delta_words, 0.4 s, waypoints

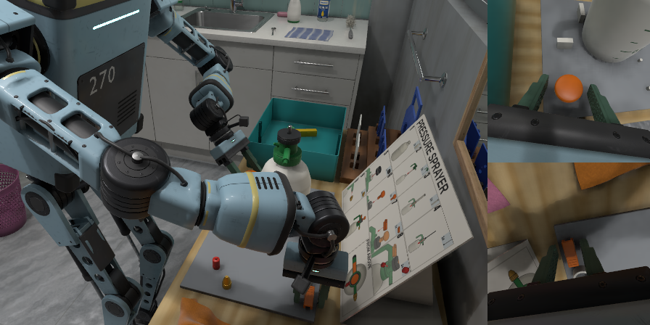R 137 624 469, 0 100 0, -97 0 24, 36. L 26 607 862, 60 71 -37, -53 0 -85, 63. Base. Camera 651, 1 55 84, 100 -1 0

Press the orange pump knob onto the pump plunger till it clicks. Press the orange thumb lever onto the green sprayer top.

R left 1 down 1 away 1 ccw 1 close 29 L down 2 tipaway 0 close 35 B501500500
